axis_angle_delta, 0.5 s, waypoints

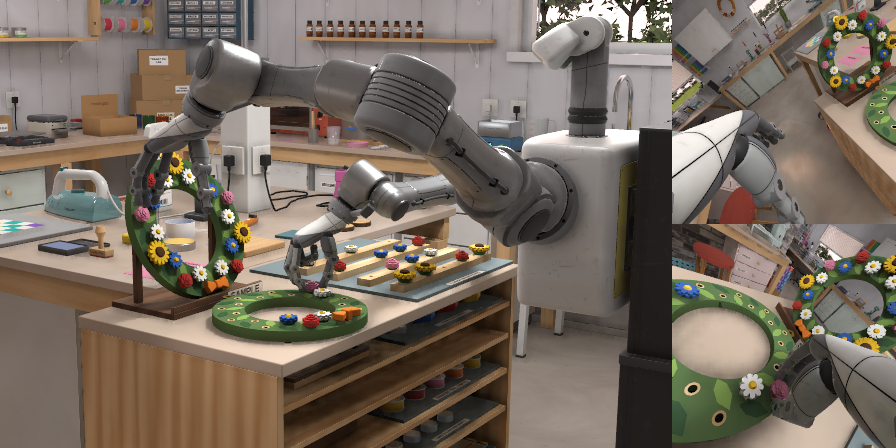R 622 -10 903, 0 0 -100, 78 63 0, 25, tips 15 29 133, 27 71 136, 7 70 135, -11 46 60. L 524 497 1152, 0 0 -100, -100 0 0, 104, tips 9 10 133, 25 -112 135, 6 -113 135, -11 -113 131. Base. Camera -546 1704 1421, 53 -82 -19, -84 -54 1

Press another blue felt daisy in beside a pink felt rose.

right position: -0.3 -2.2 4.1; rotation: -0.01 0.01 1.00 4.3; gripper: 3.9; thumb: -0.1 -0.6 0.0; index: -0.1 0.7 0.0; middle: 0.0 0.8 0.0; ring: 0.0 -0.1 0.6
left position: 0.0 0.0 0.0
base: 0.0 0.0 0.0
